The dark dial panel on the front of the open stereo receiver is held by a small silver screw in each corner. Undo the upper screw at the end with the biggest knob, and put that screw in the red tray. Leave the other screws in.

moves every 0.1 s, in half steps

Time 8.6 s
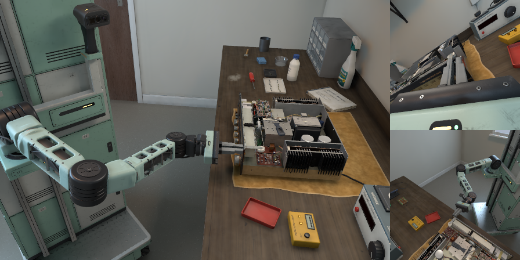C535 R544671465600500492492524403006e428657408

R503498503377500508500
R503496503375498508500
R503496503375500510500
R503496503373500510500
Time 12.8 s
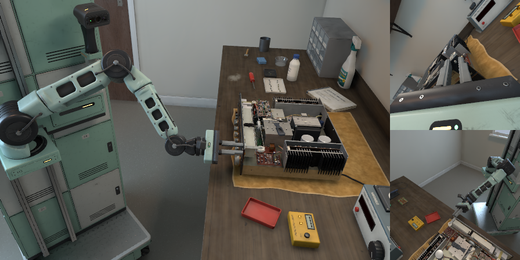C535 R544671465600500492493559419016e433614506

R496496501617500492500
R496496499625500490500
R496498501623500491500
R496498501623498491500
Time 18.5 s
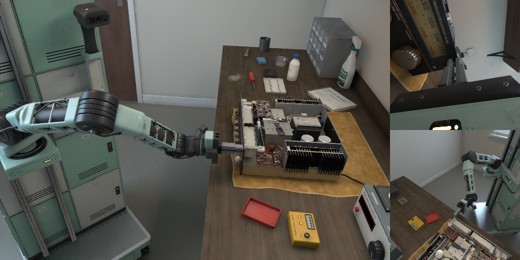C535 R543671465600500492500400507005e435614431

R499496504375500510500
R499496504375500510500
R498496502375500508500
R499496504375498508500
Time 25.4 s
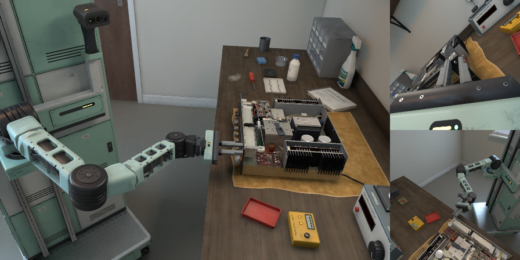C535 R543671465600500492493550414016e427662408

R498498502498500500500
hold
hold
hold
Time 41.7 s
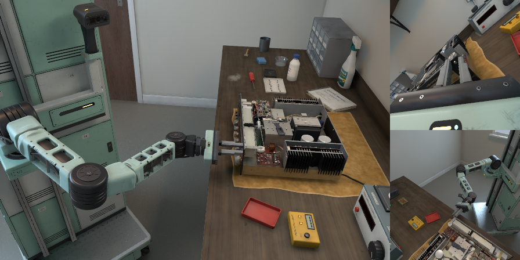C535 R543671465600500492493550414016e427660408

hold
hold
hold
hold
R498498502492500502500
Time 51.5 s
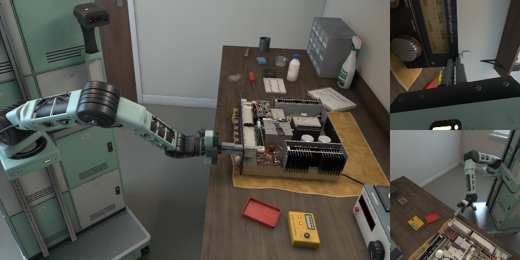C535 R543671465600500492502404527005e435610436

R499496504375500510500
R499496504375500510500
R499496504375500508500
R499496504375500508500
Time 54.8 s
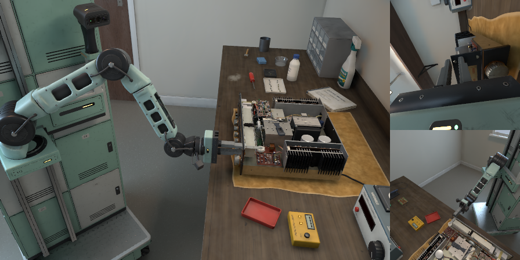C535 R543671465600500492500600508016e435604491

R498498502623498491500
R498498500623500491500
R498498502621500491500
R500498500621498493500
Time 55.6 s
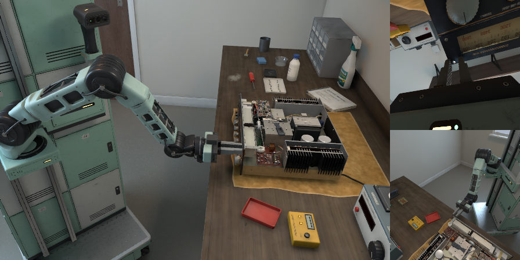C535 R543671466600500492508483598016e436601460

R500498500623498492500
R498498500623498491500
R498498502623500491500
R498500502623500491500
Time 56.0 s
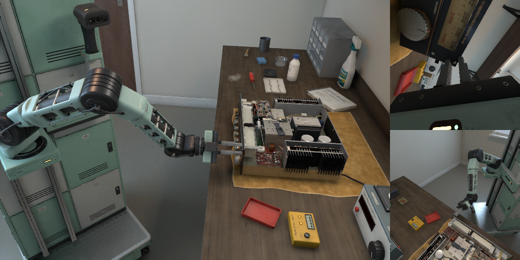C535 R543671466600500492505415553016e436605445

R498498500625498490500
R498498498625498490500
R498498500623498491500
R500498502623498491500e492562428
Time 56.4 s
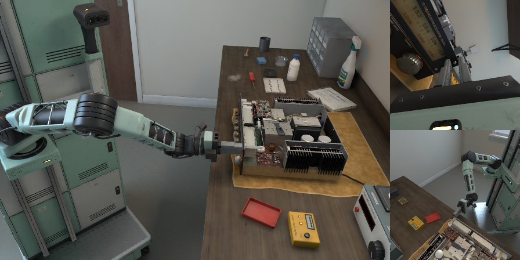C535 R543671465600500492499402482016e434615429

R500500502621500491500
R498498502623500491500
R498500500623500491500
R498498500621498491500
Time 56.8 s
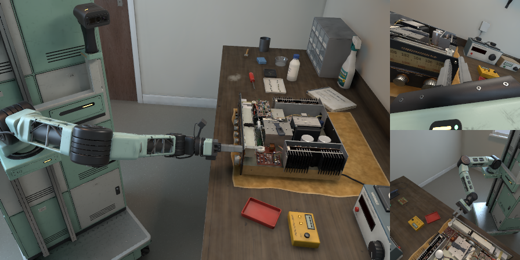C535 R543671466600500492493457410016e432630416

R500498502621498491500
R500498502623500491500
R500498502623500491500
R500498500597500492500
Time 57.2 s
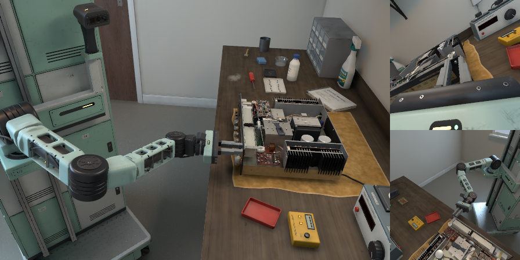C535 R543671466600501492492529405016e429652409

R500498500552500494500
hold
hold
hold
R498500502498500500484
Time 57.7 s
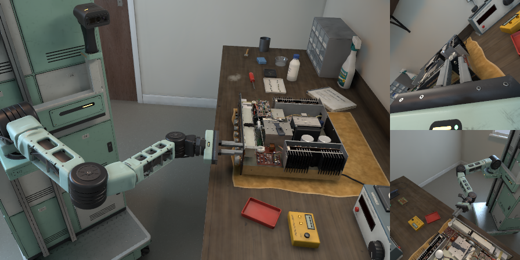C535 R543671465600500492493550414016e427660408

hold
hold
hold
hold
hold
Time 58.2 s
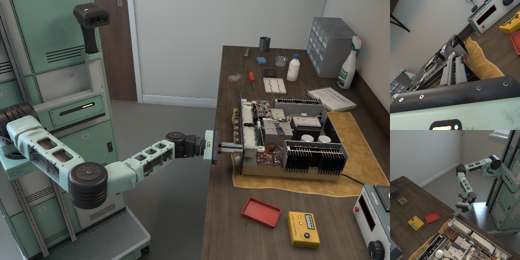C535 R543671465600500492493550414005e427660408

R498496502476500501500
R499498504431500503500
R499498504395500507500
R499498504379498509500
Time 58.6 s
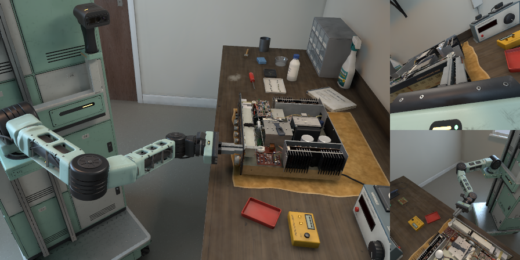C535 R543671465600500491492514401005e429649409

R499498504375498510500
R499498504375500510500
R499498504373500508500e517390564
R499498504375500510500
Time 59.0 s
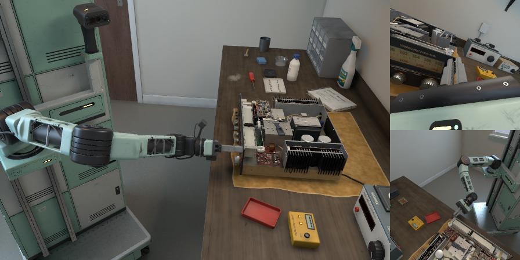C535 R543671465600500492493436424005e433628418

R499498504375498510500
R499498504377500509500
R499498504375500510500
R499498504375500510500
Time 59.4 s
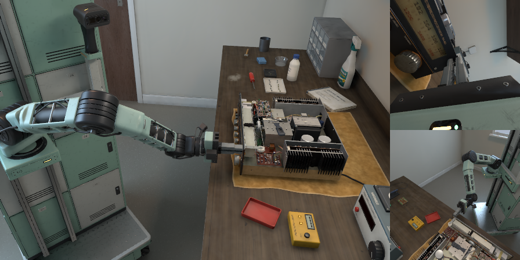C535 R543671465600500492499400497005e435612433

R499498504375498510500
R499498504377500509500
R499498504377500509500
R499498504377500509500
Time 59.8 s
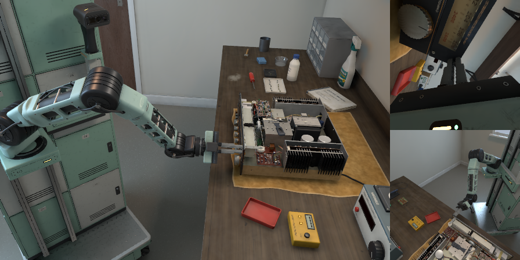C535 R543671465600500492506431572005e436604448

R499498504375500510500
R499498504375500508500
R499498504377500508500
R499498504375500510500
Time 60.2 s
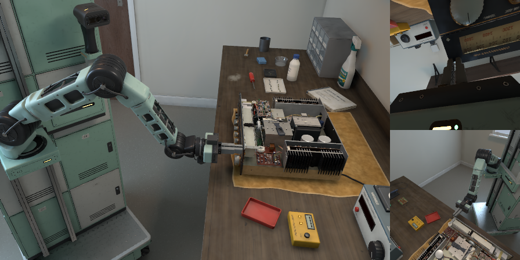C535 R543671465600500492508497600005e436601463

R499498504375500510500
R499498504375500508500
R499498504375500508500
R499498504375500508500
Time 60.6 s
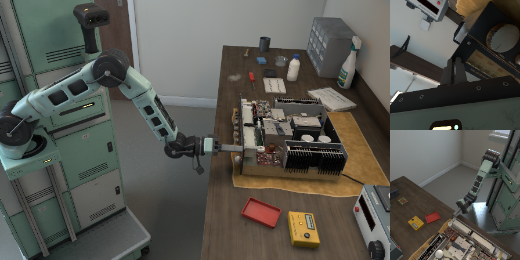C535 R543671465600500492506572569005e436601478

R499498504377500509500
R499498504377500508500
R499498504377500508500
R499498504375500508500e489540587
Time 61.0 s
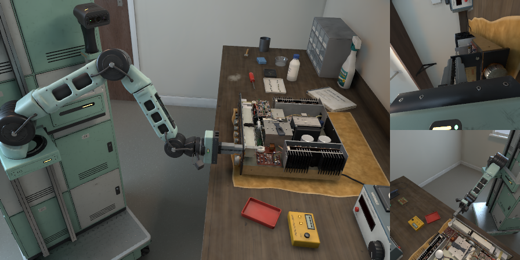C535 R543671465600500492499599483005e435605493

R499498504375500508500
R499498504375500508500
R499496504399500507500
R499496504446498504500
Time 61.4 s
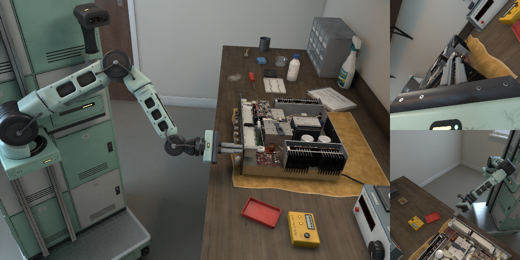C535 R543671465600500491493557418005e432615508

R499496504482498500500
hold
hold
R499496504500500500511
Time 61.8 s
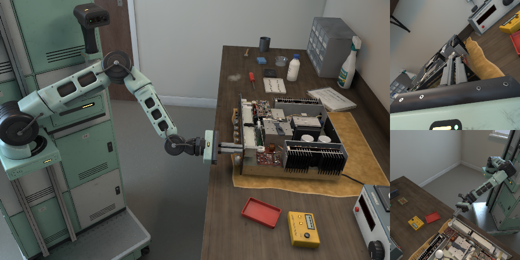C535 R543671465600500492493550414005e432616510

hold
hold
hold
R498500500508498498500
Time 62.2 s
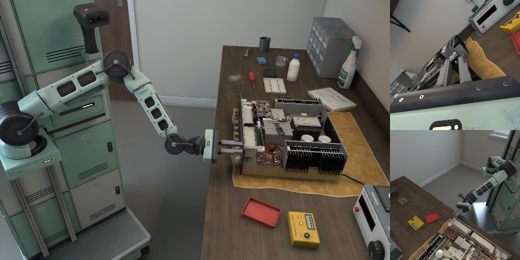C535 R543670466600500492493550414016e432616510

R498502500546500496500
R496500499589500494500
R496498499617500492500
R498498500623498491500
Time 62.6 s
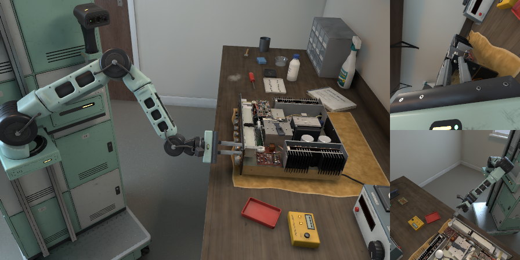C535 R543671465600500492496585448016e433609501

R498498500623498492500
R498496500623498492500
R498496500621500493500
R500500502623500492500
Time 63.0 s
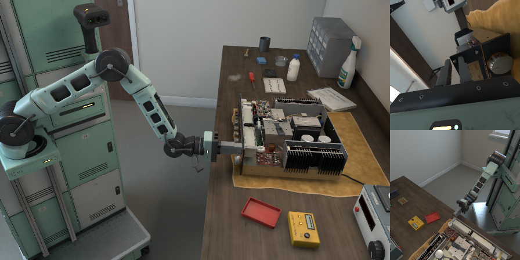C535 R543671465600500492502596529016e435602485

R500498502621498491500
R498498500621498491500
R498498500623500492500
R498500500623500492500
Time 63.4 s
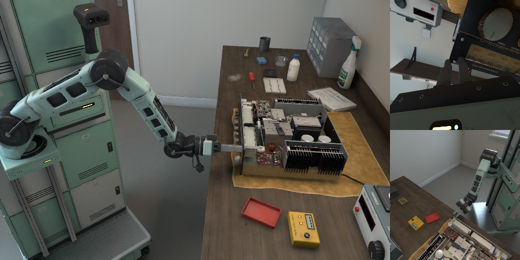C535 R543671466600500492507543590016e436600470

R500498500621498491500
R498498500623498491500
R498498500623498491500
R498498502623500492500
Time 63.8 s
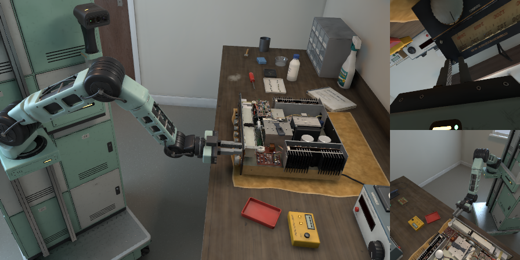C535 R543671466600500492507462592016e436602455

R500498500623500491500
R498498502623500491500
R498500500621498491500
R498498500623498491500e495542425
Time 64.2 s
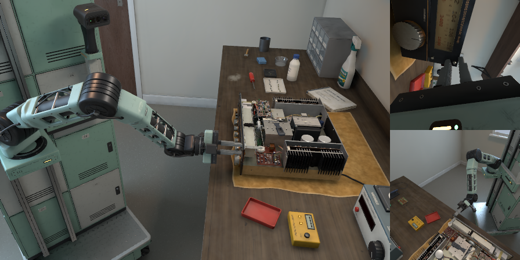C535 R543671466600500492503406534016e435608439

R500498500623498491500
R498498502623500491500
R498500500623500491500
R498500500623500491500
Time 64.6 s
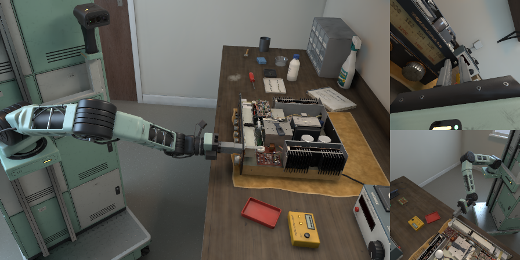C535 R543671466600500492497408462016e434619425

R498498500621498491500
R498498502621498491500
R500498502623500489500
R500498502621500489500
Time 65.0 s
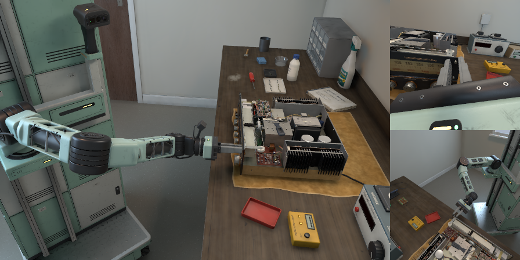C535 R543671466600500492493476403016e431638412

R500498500623500491500
R500498500615500490500
R500500500574500493500
R498500502532500497500
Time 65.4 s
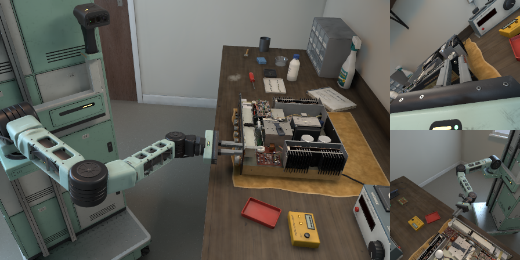C535 R543671465600500492493548412016e428659408

R498496502
hold
hold
R498500502498500500484
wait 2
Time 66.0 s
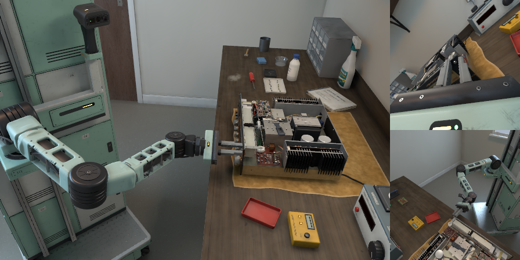C535 R543671465600500492493550414016e427659408

hold
hold
hold
R498498502476500501500
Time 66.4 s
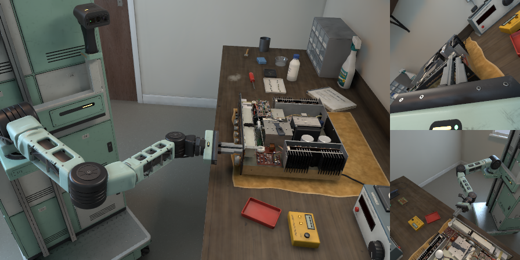C535 R543671465600500492493550414005e427659408

R499498504431498503500
R499498504393498508500
R499498504379500509500e522374534
R499498504377500509500
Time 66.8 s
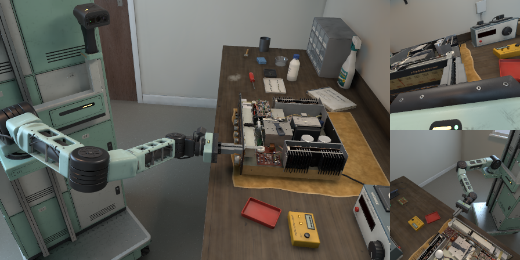C535 R543671465600500492492493401005e430642411

R499498504375498510500
R499498504375498510500
R499498504377500508500
R499498504375500508500
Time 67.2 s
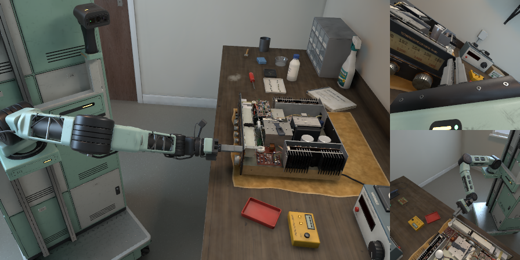C535 R543671465600500492495421439005e433622422

R499498504375500510500
R499498504377500509500
R499498504375500510500
R499498504375500510500
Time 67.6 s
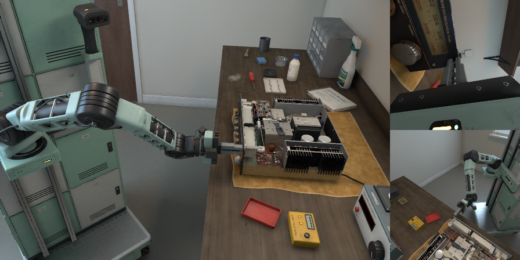C535 R543671465600500492501402517005e435610437

R499498504375500510500
R499498504375500510500
R499498504375500510500
R499498504375500510500
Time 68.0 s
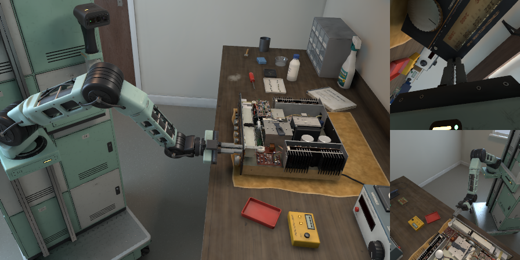C535 R543671465600500492506439579005e436603452

R499498504377500508500
R499498504375500508500
R499498504375500508500
R499498504375500510500
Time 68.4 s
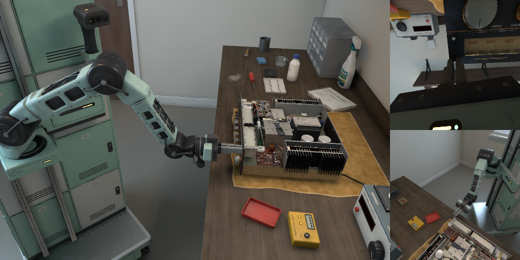C535 R543671465600500492508528596005e436601467

R499498504375500510500
R499498504377500508500
R499498504377500508500
R499498504377500508500
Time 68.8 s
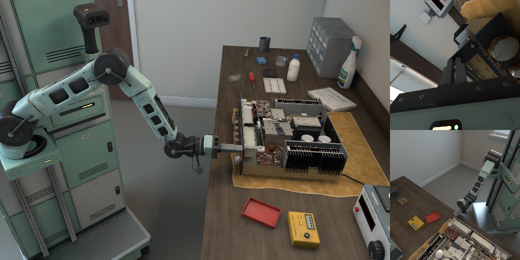C535 R543671465600500492503590544005e435602482

R499498504375500508500
R499498504375500508500e491534588
R499498504377500508500
R499498504377500508500
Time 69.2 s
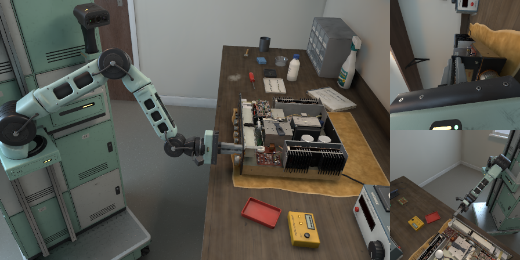C535 R543671465600500492497593463005e434608498

R499498504375500508500
R499496504399500507500
R499496504446500504500
R499496504482498500500
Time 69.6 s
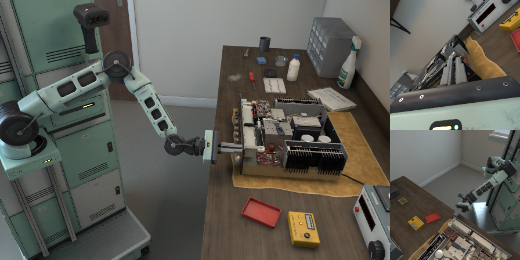C535 R543671465600500491492551414005e432616510

hold
hold
R499496504500500500511
hold
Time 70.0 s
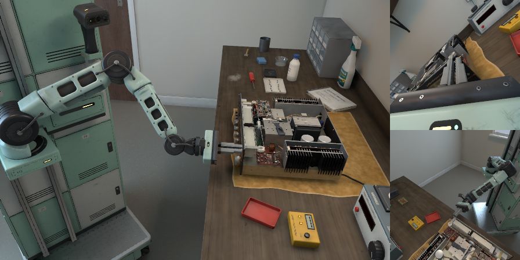C535 R543671465600500492493550414005e432616510

hold
hold
hold
hold
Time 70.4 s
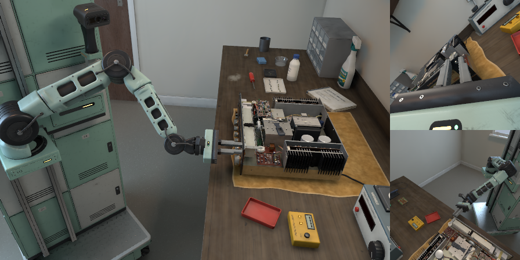C535 R543670466600500492493550414016e432616510

R498500500508500498500
R498500500546500496500
R496500499589500494500
R498498498615500492500
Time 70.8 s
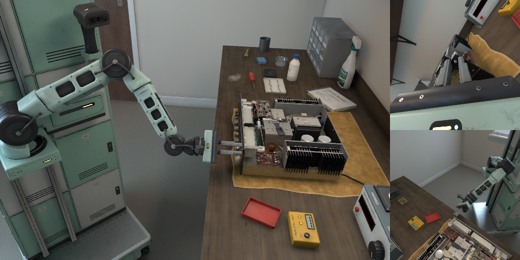C535 R543671465600500492495579439016e433612505

R498498500623498491500
R498498500623498491500
R498498500623498492500
R498498502623498492500
